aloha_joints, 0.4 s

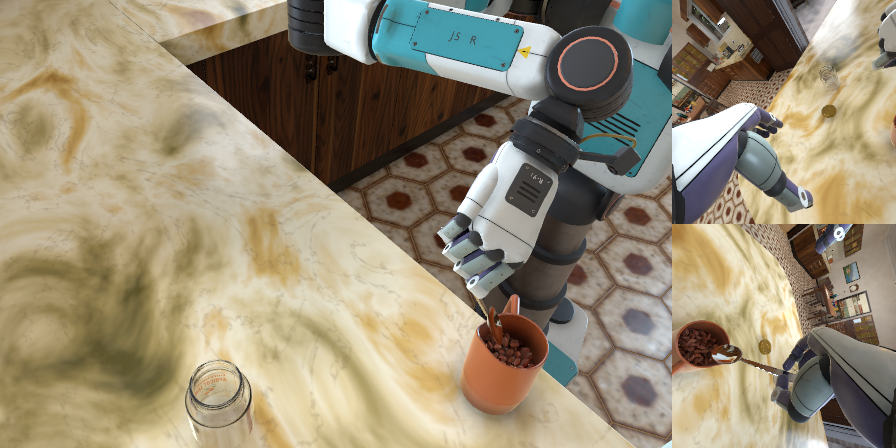R joints 95 14 -80 117 54 -102 55, 451 61 205, 21 -34 -92, 84 54 -1, 0, tips 18 36 104, 19 58 104, 7 32 70, -8 29 64, -17 31 57. L joints 85 66 -53 100 90 -83 3, 527 312 285, 0 0 -100, -87 50 0, 93, tips 15 10 122, 21 -103 119, 4 -105 123, -13 -106 119, -28 -102 98. Torso joints 426. Camera 810 234 658, -48 -48 -73, -75 65 6
[1.475, 1.155, -0.918, 1.742, 1.569, -1.450, 0.048, 1.00, 0.015, 0.010, 0.122, 0.021, -0.103, 0.119, 0.004, -0.105, 0.123, -0.013, -0.106, 0.119, -0.028, -0.102, 0.098, 1.655, 0.251, -1.401, 2.046, 0.937, -1.787, 0.958, 0.00, 0.018, 0.036, 0.104, 0.019, 0.058, 0.104, 0.007, 0.032, 0.070, -0.008, 0.029, 0.064, -0.017, 0.031, 0.057, 0.426]

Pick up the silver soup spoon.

[1.476, 1.155, -0.918, 1.742, 1.568, -1.450, 0.049, 1.00, 0.015, 0.010, 0.122, 0.021, -0.103, 0.119, 0.004, -0.105, 0.123, -0.013, -0.106, 0.119, -0.028, -0.102, 0.098, 1.692, 0.215, -1.520, 2.021, 0.974, -1.714, 1.062, 0.00, 0.018, 0.041, 0.101, 0.020, 0.053, 0.101, 0.007, 0.032, 0.070, -0.009, 0.029, 0.063, -0.016, 0.031, 0.058, 0.425]
